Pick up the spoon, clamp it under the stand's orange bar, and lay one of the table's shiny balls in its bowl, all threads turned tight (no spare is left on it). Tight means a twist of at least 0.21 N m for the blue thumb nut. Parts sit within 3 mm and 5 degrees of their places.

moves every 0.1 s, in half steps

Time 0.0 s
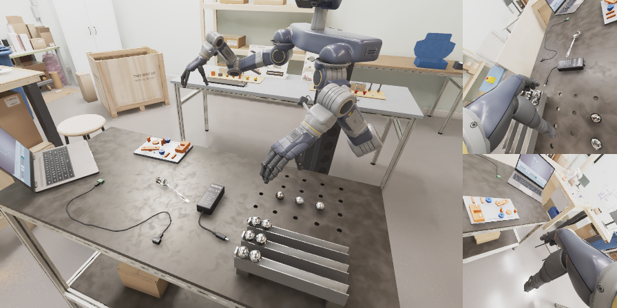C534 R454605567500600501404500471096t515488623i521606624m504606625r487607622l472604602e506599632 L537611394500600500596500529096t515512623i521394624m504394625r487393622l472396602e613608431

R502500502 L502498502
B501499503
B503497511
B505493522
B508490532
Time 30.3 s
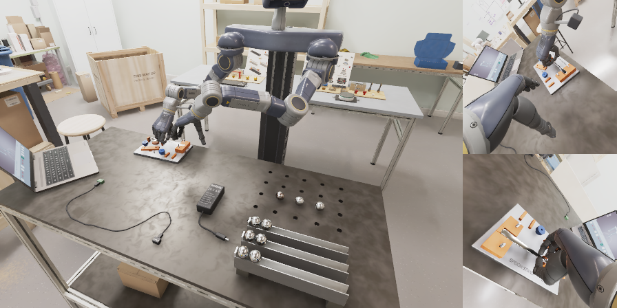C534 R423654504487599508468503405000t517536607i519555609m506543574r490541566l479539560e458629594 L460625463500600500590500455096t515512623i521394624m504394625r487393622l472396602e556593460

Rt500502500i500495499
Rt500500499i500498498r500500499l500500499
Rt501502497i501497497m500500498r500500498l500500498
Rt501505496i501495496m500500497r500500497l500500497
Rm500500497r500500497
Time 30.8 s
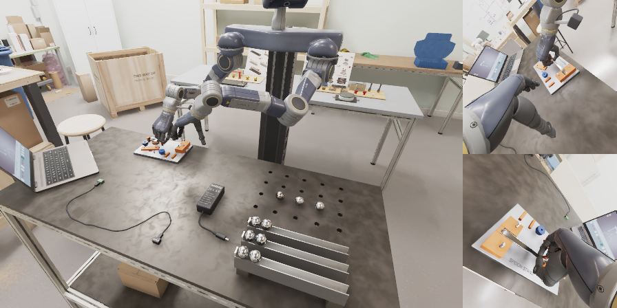C534 R423654503487599508468503405000t518536605i519552607m506543572r491541564l479539558e458629594 L460625463500600500590500455096t515512623i521394624m504394625r487393622l472396602e556593460

Rt500503499i500497499m500500497r500500497l501500497
Rm500500497r499500497
Rm500500497r499500497l500500498
Rm500500497l500501498
hold
hold
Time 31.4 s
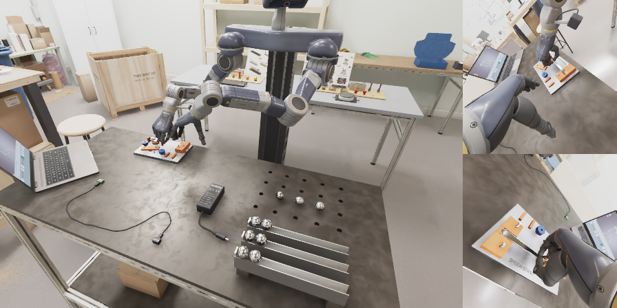C534 R423654503487599508468503405000t518536605i519552607m506543567r490540560l479540554e458629594 L460625463500600500590500455096t515512623i521394624m504394625r487393622l472396602e556593460

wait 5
R502500502
R500500502
R500500502500500502500
R500500502500500504500
R502502502502500506500
R504500500502500506500
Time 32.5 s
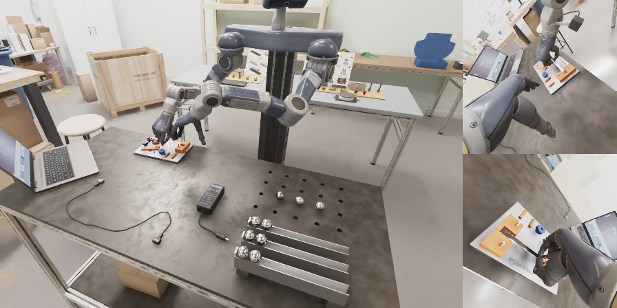C534 R422654504484598509468503405000t518536606i519552607m506543567r490540560l479540554e459629595 L460625463500600500590500455096t515512623i521394624m504394625r487393622l472396602e556593460

Rt501504498i501496498m500501499r500501499
R504500500500500502500
Ri501496498m500501498r500501498l500501498
Rt500504499i500497499m500500499r500501499l500500499
Ri500496498
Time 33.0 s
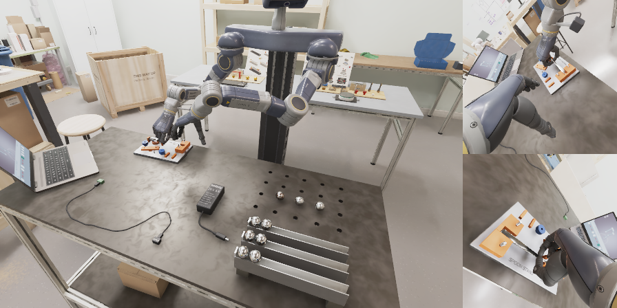C534 R422654504483598509467502406000t518536606i519552607m506544565r490542558l478541553e459629594 L460625463500600500590500455096t515512623i521394624m504394625r487393622l472396602e556593460

Ri500497499
Rt500501499i500499499
R502500502t500499500i500501500
Rt500497500i500502500l500501500
Rt500496501i500503500r500499500
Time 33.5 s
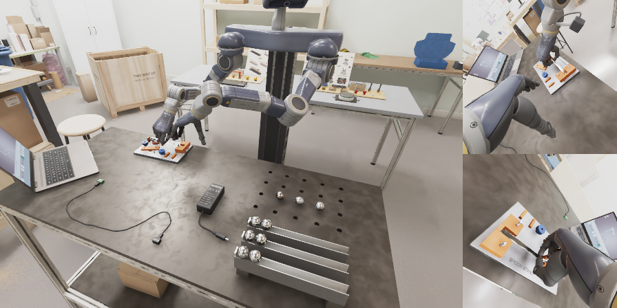C534 R422655504483598509467503405000t517535606i519553608m506544565r490542558l478541553e459629594 L460625463500600500590500455096t515512623i521394624m504394625r487393622l472396602e556593460

Rt500495501i500505500
Rt500496500i499509500m500500502r500498503l501498502
Rt500499500i499507500m500500506r500498503l501498503
Rm500500506r500500506l500499502
Rm500500506r500501504l500500502
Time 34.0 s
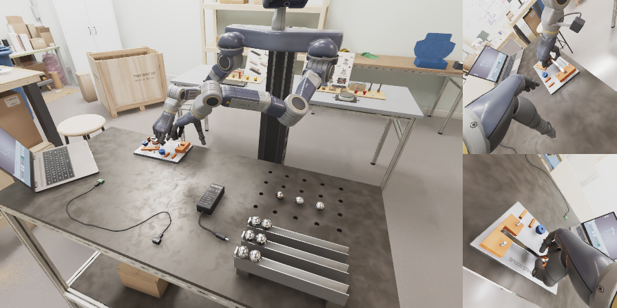C534 R422655504483598509467503405006t517532606i518562607m506544571r490540563l478540555e459629595 L460625463500600500590500455096t515512623i521394624m504394625r487393622l472396602e556593460

R504494502m500500504r500501503l500500502
R504476502m500500502r500500502
R502456500m500500501l500500502
R502446500
R504444500l500500502
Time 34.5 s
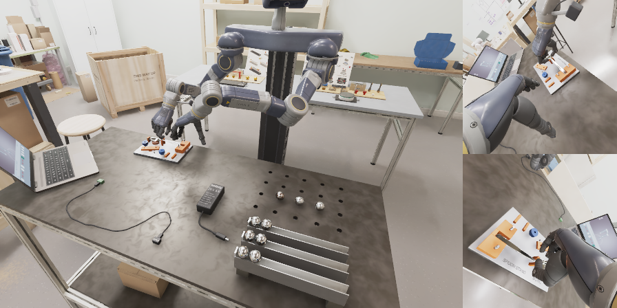C534 R422645504483598509467502405006t517532606i518562607m507544574r490540566l478540558e455626594 L460625463500600500590500455096t515512623i521394624m504394625r487393622l472396602e556593460

R504456500
R504468502
R502482502
R502492502
hold
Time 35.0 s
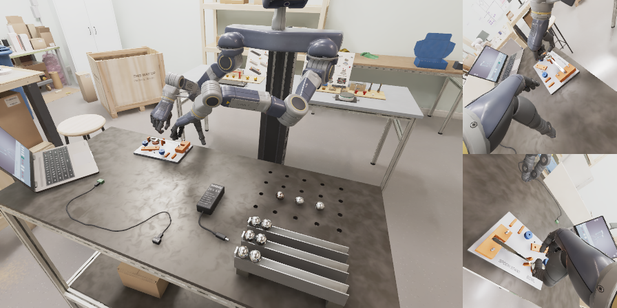C534 R422639504483598509467503406006t517532606i518562607m507544574r490540566l478540559e451623592 L460625463500600500590500455096t515512623i521394624m504394625r487393622l472396602e556593460

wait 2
Rt500499501i499502502
Rt501492509i498510511
Rt501478517i497526518
Rt500465516i497535514
Rt498467508i500529505
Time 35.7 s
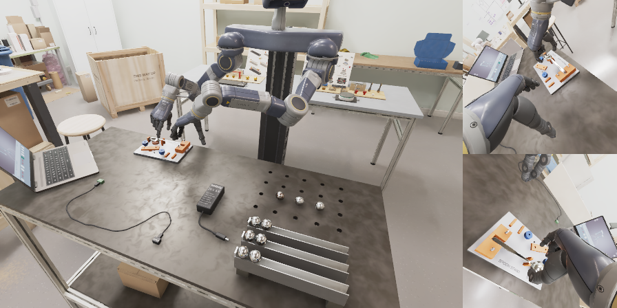C534 R422640504483598509467503406049t518505624i514594626m507544574r490540566l478540559e451623593 L460625463500600500590500455096t515512623i521394624m504394625r487393622l472396602e556593460

Rt498478501i501516499
Rt498490499i501507498
Rt498495499
hold
hold
Rt500499500
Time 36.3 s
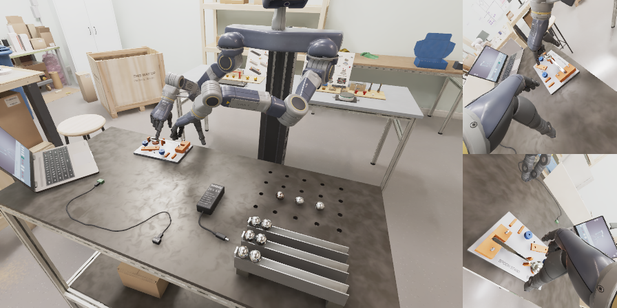C534 R422640504483598509467503406071t515488623i515605624m507544574r490540566l478540559e451623593 L460625463500600500590500455096t515512623i521394624m504394625r487393622l472396602e556593460

R502498500t500506501i500495501
R496496496500494498500t500511502i499483502e488488499 L524494498500496500500
R487494489498486496500t500514501i499483501e480480497 L551490491500490500500
R479492483499478492500t500511501i500486501 L581486483500482500500
R471490476497474488500i500489500 L604482479500478500500
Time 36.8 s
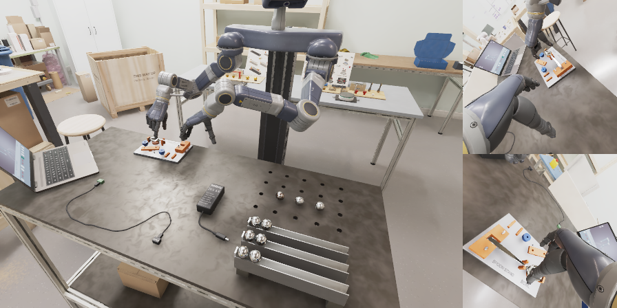C534 R419639501486599507477503403050t515501626i515588625m507544574r490540566l478540559e447620592 L469623461500600500593500462096t515512623i521394624m504394625r487393622l472396602e566596456

R466488474497472488500i500488500 L618478474500474500500e606524473
R464488474495470488500t500501498i500489500 L624478474500472500500e609522481
R466490474495472488500t500506499i500495500 L626478474500470498500e609522493
R467492476497474488500t500509499i500495500 L626478474500470498500e604520503
R475500482497480492500t500510500i500496500 L626478474502472498500e602518509
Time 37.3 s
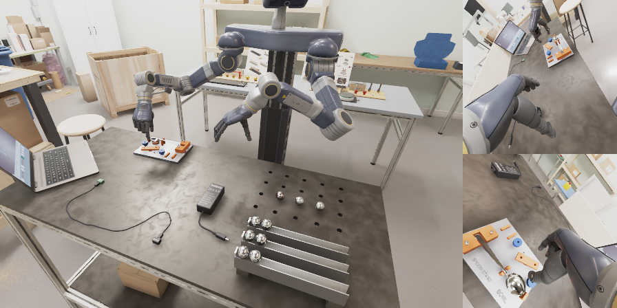C534 R409637493498600501506501400033t515510624i515574626m507544574r490540566l478540559e438612584 L506617452500600499600500491096t515512623i521394624m504394625r487393622l472396602e596603452

R485514489496486496500t500511500 L628478474502472498500e599516516
R494522496498492498500t500502500 L628476474500472498500e595514524
R502524500t500504500i501494499 L628476474500472498500e590510530
R502518502t500504500i500499500 L628478474500472498500e586510536
L626478472502470498500e582510541
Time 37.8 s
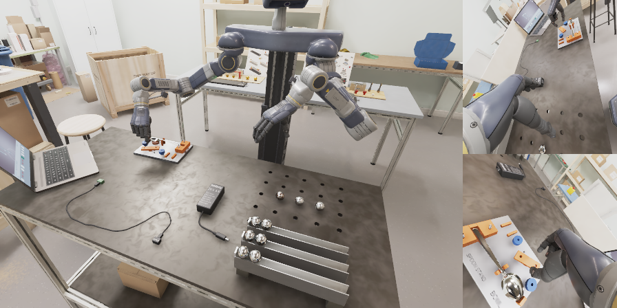C534 R407642492500600500511500401023t515519625i515569625m507544574r490540566l478540559e438613581 L540611445500600499598500518096t515512623i521394624m504394625r487393622l472396602e622608460

R502500500t500501500 L626478472502470498500e575508545
Rt500503500i500501500 L626478472500472498500e571504549
Ri500501500 L626476474500472498500e567504550
L626476474500472500500e565492552
L618480476500474500500e569480555
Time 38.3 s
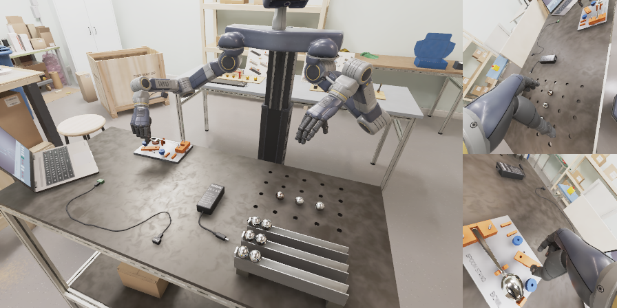C534 R407642492500600500511500401020t515522625i515571626m507544574r490540566l478540559e438613581 L573605437499600499590501544096t515512623i521394624m504394625r487393622l472396602e641609474

L606480477500476498500e555478546
L589484482502480498500e547474541
L573486485502484498500e542474537
L555490490500486500500e528482528
L536492494498490500500
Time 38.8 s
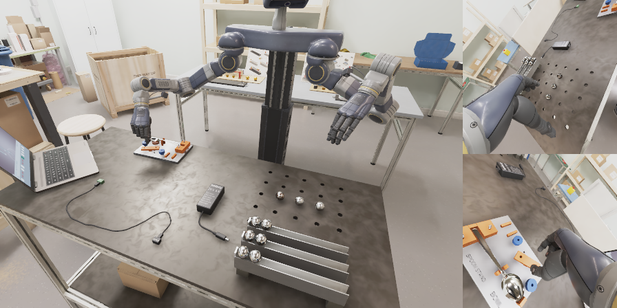C534 R407642492500600500511500401020t515522625i515571626m507544574r490540566l478540559e438613581 L594602433500600500581500559096t515512623i521394624m504394625r487393622l472396602e654603486

L522496497
L510496499
hold
hold
L502500502
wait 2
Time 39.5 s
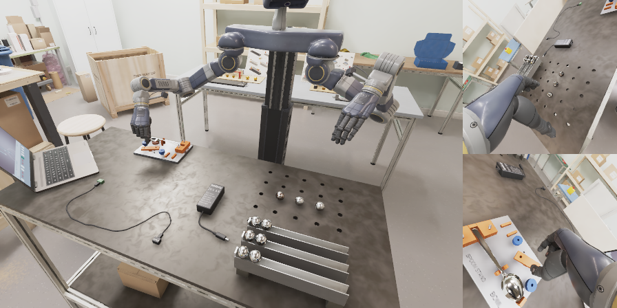C534 R407642492500600500511500401020t515522625i515571626m507544574r490540566l478540559e438613581 L596601432500600500580500559096t515512623i521394624m504394625r487393622l472396602e655603487

hold
L500500502
L498500504
hold
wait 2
R502522504500502500500
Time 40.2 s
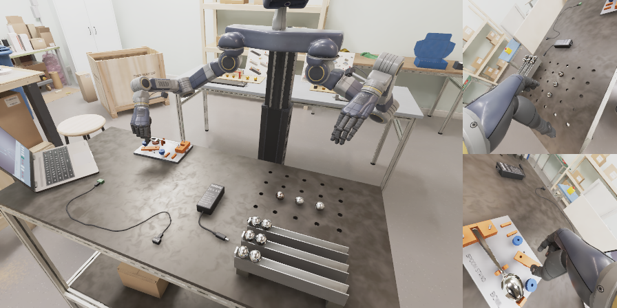C534 R407642492500600500511500401020t515522625i515571626m507544574r490540566l478540559e438613581 L595601432500600500581500559096t515512623i521394624m504394625r487393622l472396602e655603487

R502544504500502498500
R500544504
R500534502
R502526502
R502520502
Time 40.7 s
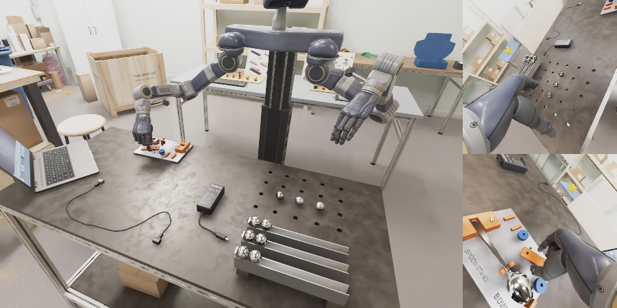C534 R407652492501600500510500401020t515522625i515571626m507544574r490540566l478540559e441618581 L595601432500600500581500559096t515512623i521394624m504394625r487393622l472396602e655603487

R500510502
R500504502
hold
hold
hold
Rt500505500i500495500
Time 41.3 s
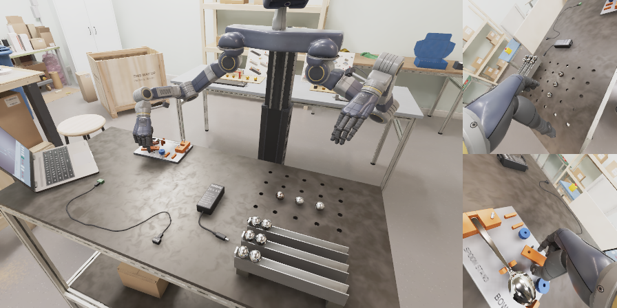C534 R407654492501600500510500401020t515522625i515571626m507544574r490540566l478540559e442619581 L595601432500600500581500559096t515512623i521394624m504394625r487393622l472396602e655603487

hold
Rt500505500i500494500
Rt500505500i500494500
Rt499505500i500494500
Rt500502500i500499500
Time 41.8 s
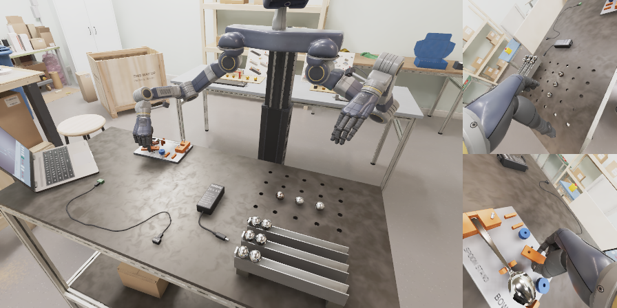C534 R407654492501600500510500401011t515528625i515564626m507544574r490540566l478540559e442619581 L595601432500600500581500559096t515512623i521394624m504394625r487393622l472396602e655603487

Rt500505498i501494498
Rt501510496i502489496m500500497r500500497l501500498
Rt501515495i502485495
Rm500500497r500500497l501501497
R502486502m500500497r500500497
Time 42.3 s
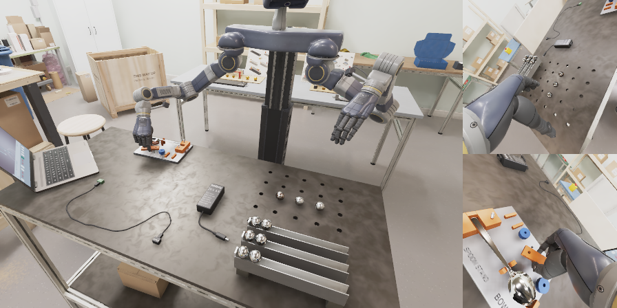C534 R407654492501600500510500401009t515529624i515563625m507544571r490540563l479540557e442619581 L595601432500600500581500559096t515512623i521394624m504394625r487393622l472396602e655603487

R506462502500498500500m500500497l501500498e488480503
R520454503500484500500m500500497r500500497l500500498
R542466507500462500500
R559480510500444500500t502514496m500500497r500500497l500500498
R569488511500436500500
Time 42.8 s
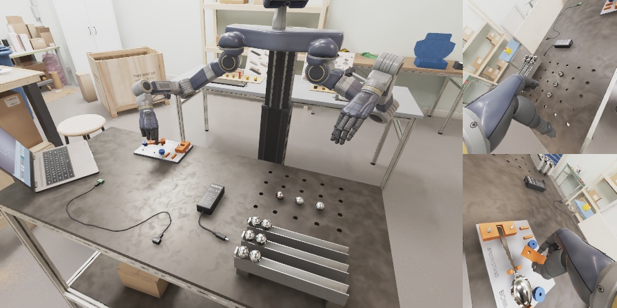C534 R417645493500600500540500409009t515529624i515563625m507544567r490540559l479540554e439615581 L595601432500600500580500559096t515512623i521394624m504394625r487393622l472396602e655603487

R571492511500434500500m500500497r500501498l500501498e489488487
R571492511500434498500e487486483
R571492513500436498500m500501498r500501499l500501498e487488477
R569494512500438500500e490492475
R561494510500444500500m500501498r499501499e490492473
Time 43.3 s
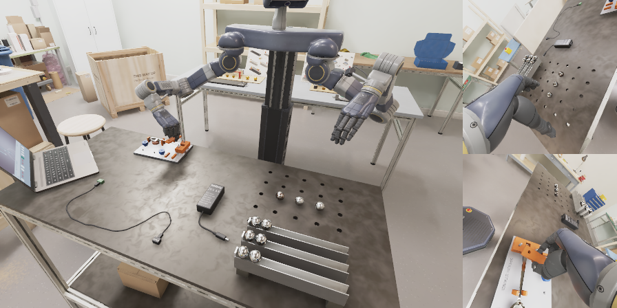C534 R434644496500600500582500443010t515529624i515563625m507545564r490541557l478541551e436612576 L595601432500600500581500559096t515512623i521394624m504394625r487393622l472396602e655603487

R552496507500452498500e490492473
R538502506500466498500
R520512505500482500500r500501499
R508514505500492500500
R502510502
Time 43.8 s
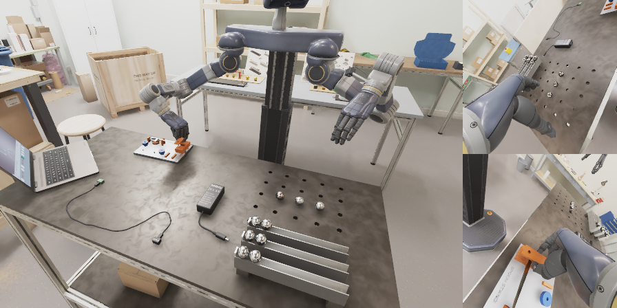C534 R443645497500600500595500468010t515529624i515563625m507545562r490542556l478541551e436612573 L595601432500600500581500559096t515512623i521394624m504394625r487393622l472396602e655603487

hold
R502500502
hold
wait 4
R498500502
hold
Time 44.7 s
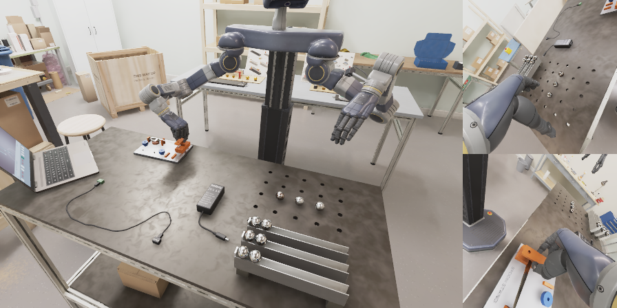C534 R443646497500600500595500468010t515529624i515563625m507545562r490542556l478541551e436613573 L595601432500600500581500559096t515512623i521394624m504394625r487393622l472396602e655603487

hold
hold
R500500502502500500500
R498500502502500498500
R500502502
R500504502
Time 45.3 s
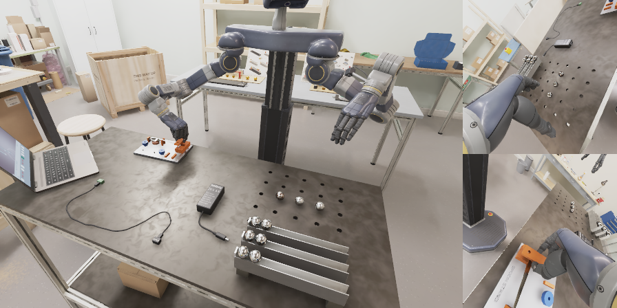C534 R442646497501600501595499468010t515529624i515563625m507545562r490542556l478541551e436612572 L595601432500600500581500559096t515512623i521394624m504394625r487393622l472396602e655603487

R500508502
R500510502
R502510504
R502514504
R500514502
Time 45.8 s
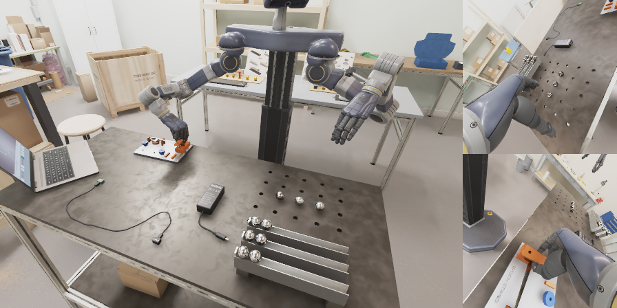C534 R442648497501600501595499468010t515529624i515562625m507545562r490542556l478541551e436613572 L596601432500600500580500559096t515512623i521394624m504394625r487393622l472396602e655603487

hold
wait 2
R498508500
R500508500
R502508500
R504508500
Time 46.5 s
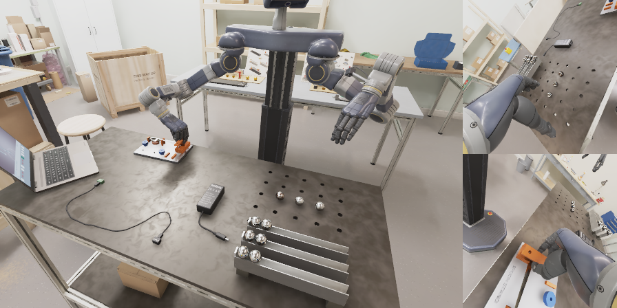C534 R442648497501600501595499468010t516529624i515562625m507545562r490542556l478541551e436613572 L595601432500600500581500559096t515512623i521394624m504394625r487393622l472396602e655603487

R506508502
R504508504
R502506506
R498498506
R498498504
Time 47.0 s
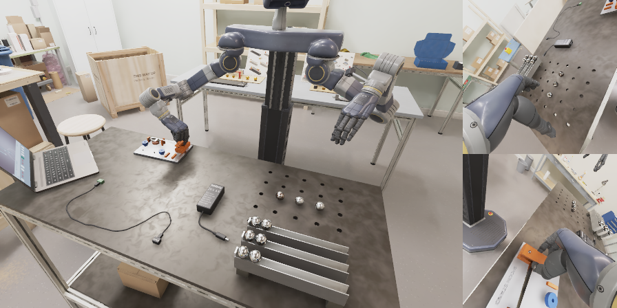C534 R443649497501600501595499468010t515529624i515563625m507545562r490542556l478541551e437614572 L595601432500600500580500559096t515512623i521394624m504394625r487393622l472396602e655603487

R498498502
hold
R500498500
hold
hold
hold
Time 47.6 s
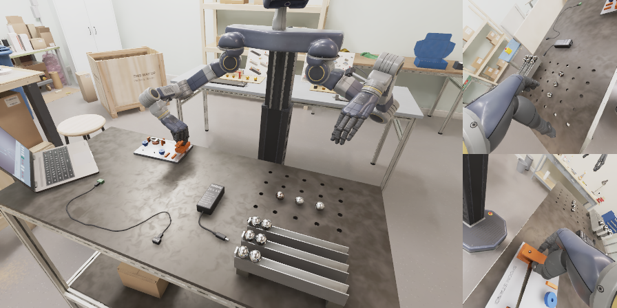C534 R443649497501600501595499468009t515529624i515563625m507545562r490542556l478541551e436614572 L595601432500600500581500559096t515512623i521394624m504394625r487393622l472396602e655603487

Rt501510497i502490497
Rt500503499i500497499
Rt500499500i500501500
Rt500498500i500502500
Rt500497500i500503500
Rt500496500i500504500
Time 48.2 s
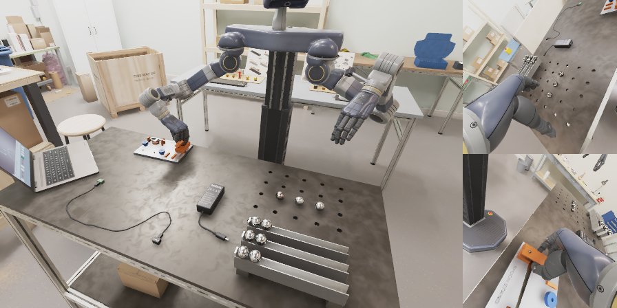C534 R442649497501600501595499468014t515527624i515566625m507545562r490542556l478541551e436614572 L595601432500600500581500559096t515512623i521394624m504394625r487393622l472396602e655603487

Rt500494500i500508500m500499505r500500503l500500503
Ri500506500m500498507r500499504l500499503
Rm499499508r500498507l501498506
Rt500498500m499500507r500500504
Rt500499501r500500504l500500503
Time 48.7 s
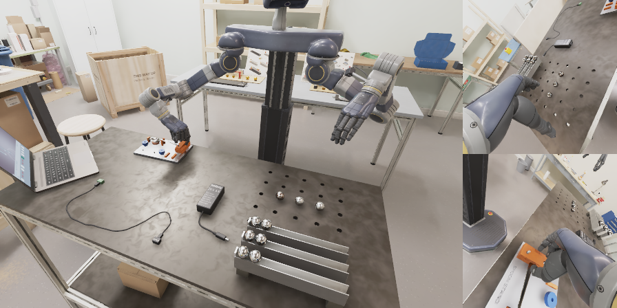C534 R442649497501600501595499468022t515521624i515573625m506544571r490541562l479539557e436614572 L595601432500600500581500559096t515512623i521394624m504394625r487393622l472396602e655603487

Rr500500502l500500502
Rm500500502r500500502l500500502
Rr500500502
R500496502r500499501
R500476502r500499501
R498456500500504500500
